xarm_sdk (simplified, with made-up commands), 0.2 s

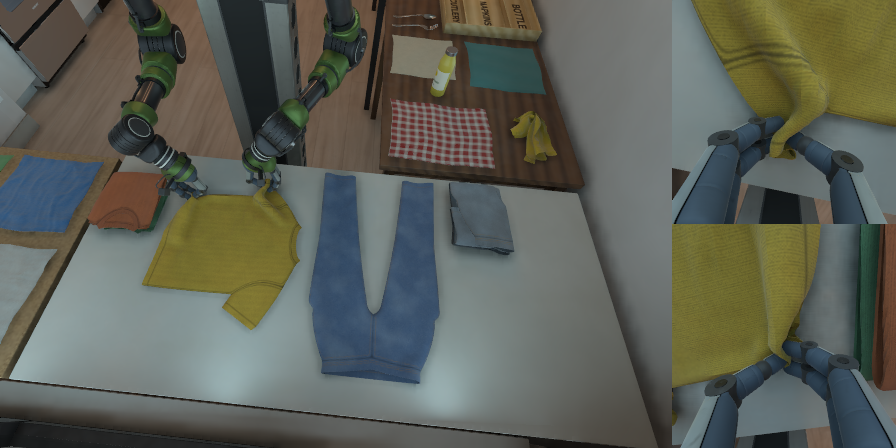R 333 -114 29, -1 0 -100, -8 -100 0, 0, tips 0 -6 141, 12 6 144, -12 6 144. L 268 85 16, 0 2 -100, 18 -98 -2, 0, tips 0 7 142, 12 -8 145, -12 -7 144. Base. Camera 826 329 838, -48 -2 -88, -11 99 3
right.set_servo_cartesian([333.2, -114.0, 29.1, 179.9, 0.3, -4.6])
right.set_gripper_position(0)
right.move_thumb(0.0, -5.6, 140.9)
right.move_index(11.5, 6.3, 143.8)
right.move_middle(-11.5, 5.7, 143.6)
left.set_servo_cartesian([267.9, 84.7, 15.9, -178.9, -0.2, 10.6])
left.set_gripper_position(0)
left.move_thumb(0.0, 7.1, 142.1)
left.move_index(11.5, -8.5, 144.9)
left.move_middle(-11.5, -7.2, 144.5)
base.move(0.0, 0.0, 0.0)

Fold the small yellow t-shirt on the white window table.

right.set_servo_cartesian([333.4, -114.0, 30.8, 179.8, 0.8, -4.6])
right.move_thumb(0.0, 14.3, 128.6)
right.move_index(11.5, -11.4, 134.8)
right.move_middle(-11.5, -11.0, 135.2)
left.set_servo_cartesian([269.1, 85.0, 18.7, -178.9, 0.3, 10.6])
left.move_thumb(0.0, -1.7, 139.0)
left.move_index(11.5, 0.6, 141.8)
left.move_middle(-11.5, -0.1, 141.5)
